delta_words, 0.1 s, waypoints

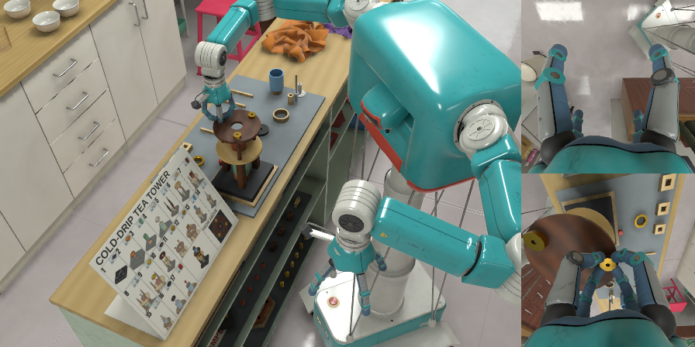R -170 1052 1211, 0 100 0, -18 0 98, 17, tips 0 -15 122, 15 0 122, 0 15 122, -16 0 122. L 124 905 561, 0 100 0, -34 0 94, 126, tips 0 73 123, 73 0 123, 0 -73 123, -73 0 123. Base. Camera 2118, -4 73 68, 100 5 0

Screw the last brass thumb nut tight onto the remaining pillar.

R right 0 cw 19 close 15t500517490i475500484m500474483r524500485 L right 0 tipaway 0 B500500500
